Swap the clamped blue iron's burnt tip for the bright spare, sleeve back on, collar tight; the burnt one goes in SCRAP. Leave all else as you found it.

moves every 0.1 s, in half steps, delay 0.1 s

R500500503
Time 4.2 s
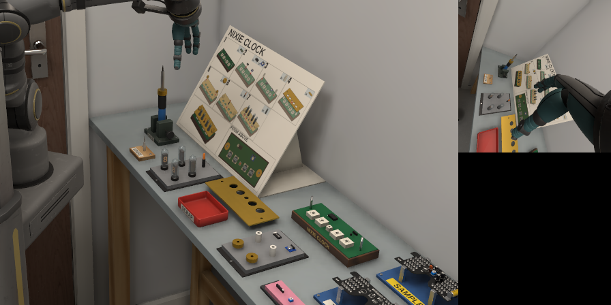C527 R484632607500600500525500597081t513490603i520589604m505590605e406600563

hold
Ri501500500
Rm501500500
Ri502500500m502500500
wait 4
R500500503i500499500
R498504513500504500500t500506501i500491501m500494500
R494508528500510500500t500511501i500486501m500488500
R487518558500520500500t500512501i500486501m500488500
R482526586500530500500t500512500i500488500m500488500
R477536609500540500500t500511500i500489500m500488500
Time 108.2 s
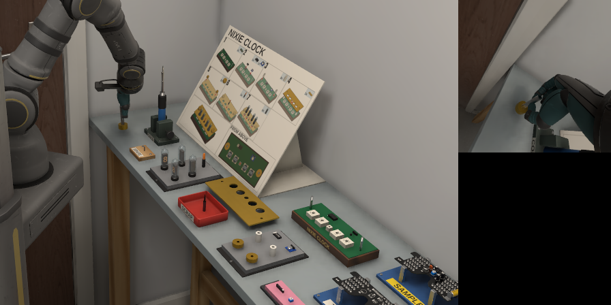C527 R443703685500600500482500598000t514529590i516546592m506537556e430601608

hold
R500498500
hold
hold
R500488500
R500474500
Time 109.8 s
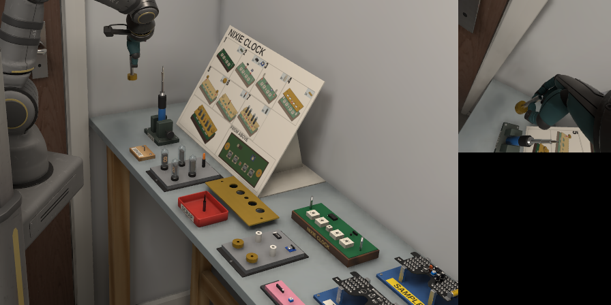C527 R451666684499600501484499599000t514529590i516546592m506537556e411593602

R577434490503508502500
R563448492
R546468494502506501500
R532488496
R520508500
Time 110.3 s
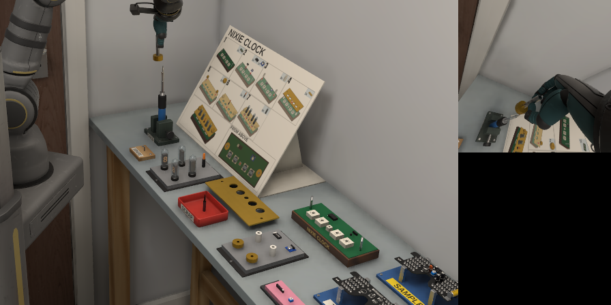C527 R466653682497600503489497599000t514529590i516546592m506537556e416595603

R510522500
R503526500
R500522500
hold
hold
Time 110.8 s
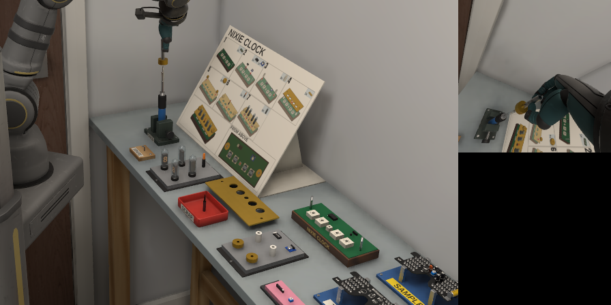C527 R468656681497600503491497599000t514529590i516546592m506537556e419595603

hold
hold
R500506503
R500512503499500502500
R502516504
R503518502498500503500
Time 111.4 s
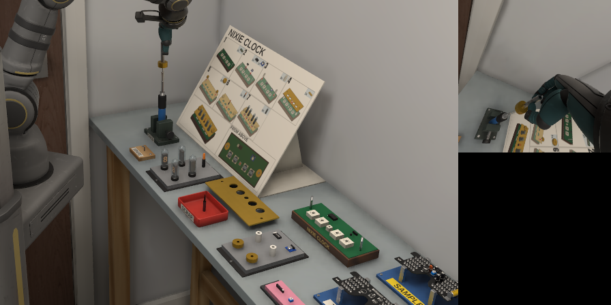C527 R468658682496600503491497599000t514529590i516546592m506537556e419596603

R503518502498500503500
R502516501
R500514503499500504500
R500512503499500502500
R500508503496500502500
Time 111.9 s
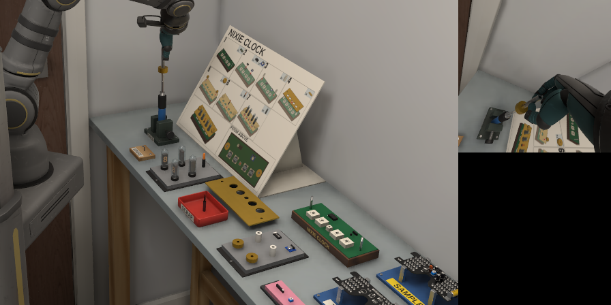C527 R469662682494600502491498600000t514529590i516546592m506537556e421597604

R501506506491500498500
R500506507486500499500t502503499
R500506507481500499500
R500504507480500497500
R501504506480500497500
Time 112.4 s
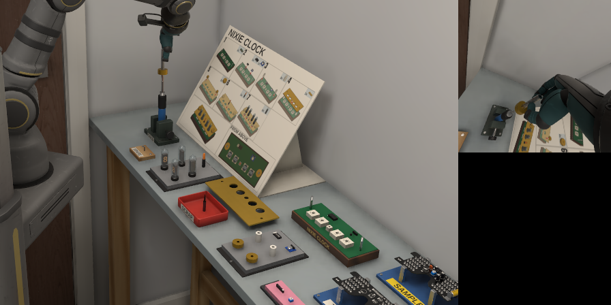C527 R469663683494600493491506599000t516529590i516546592m506537556e423598606

R500504503482500497500
R499502502488500499500
R500502497500500500500
R501500496512500501500
R502500494519500501500
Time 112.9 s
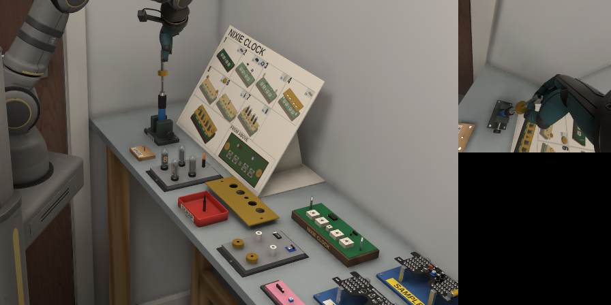C527 R469664683495599485491514599000t516529590i516546592m506537556e424599608

R500500493523500502500
R500502493523500502500
R502504491523500502500
R502504494516500502500
hold
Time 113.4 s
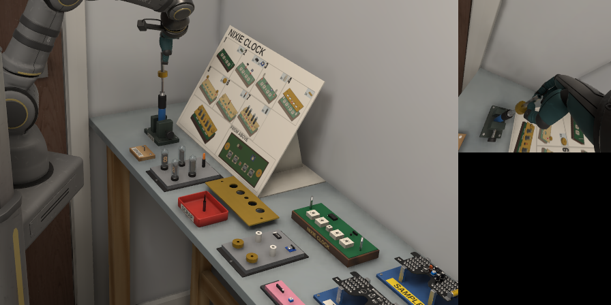C527 R469664682494600501491498600000t516529590i516546592m506537556e422597604

hold
hold
hold
Rt499503499
hold
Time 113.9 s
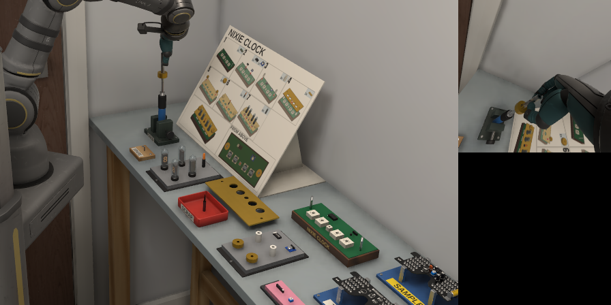C527 R469665681494600503491496599000t516529590i516546592m506537556e422597604

R500506500504500501500
R501512498507500500500
R501518498510500500500
R501518498512500501500
R501516498
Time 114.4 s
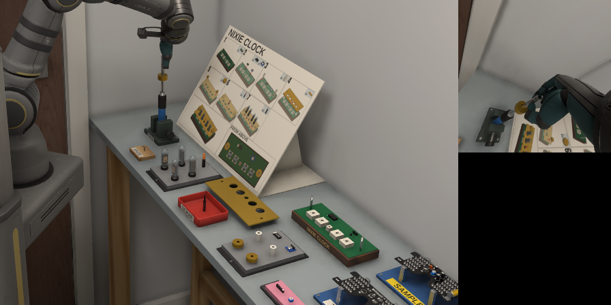C527 R469667681494600507491492599000t515529590i516546592m506537556e422597603

R500512500509500502500
R500510500504500501500
R500508500499500502500
R499506502493500500500
R499504504486500499500
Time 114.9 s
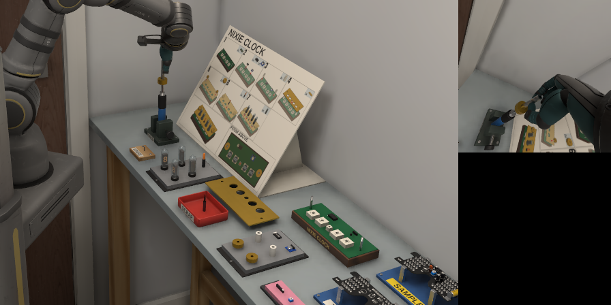C527 R469669681493599511491488599000t515529590i516546592m506537556e423597602

R499502504484500498500
R501502506481500499500
R502502504482500497500
R501504506482500497500
R500504503491500498500
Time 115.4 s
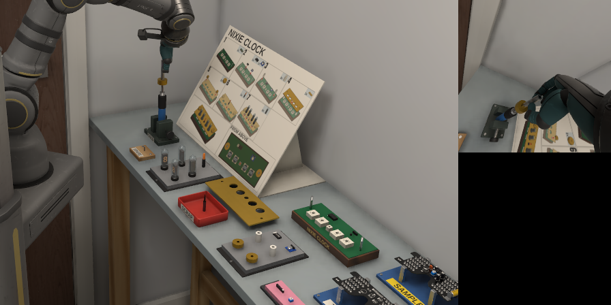C527 R469669682494600499491500600000t515529590i516546592m506537556e424598605

R500502500503500500500
R500504497512500501500
R500504497513500502500
R501504498509500502500
hold
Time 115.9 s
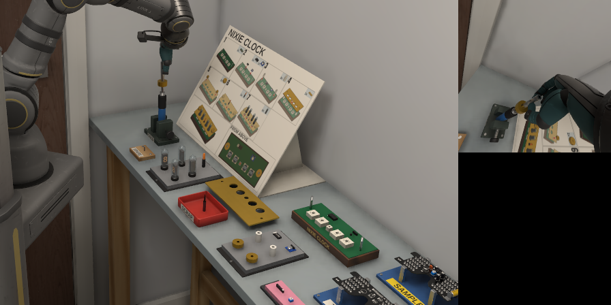C527 R469670681494600502491498600000t515529591i516546592m506537556e424598604

R500502500
hold
hold
hold
R500506500
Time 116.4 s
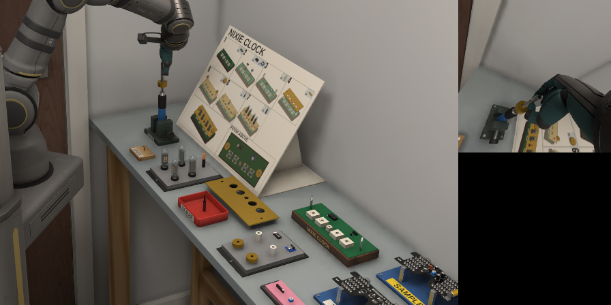C527 R469671681494600503491497599000t515529591i516546592m506537556e424598604

R500512500
R500520500
R502524501
R502522501
R502520501
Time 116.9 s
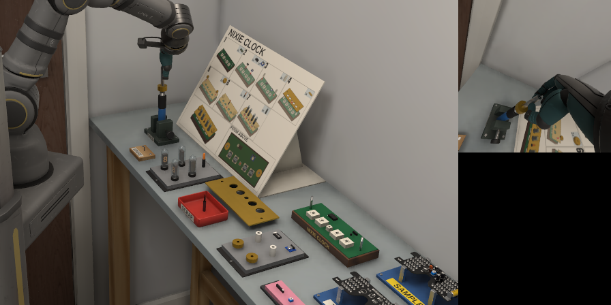C527 R469674681493600503491497599000t515529591i516546592m506537556e425598604

R500514500
R500512500
hold
hold
R500502500
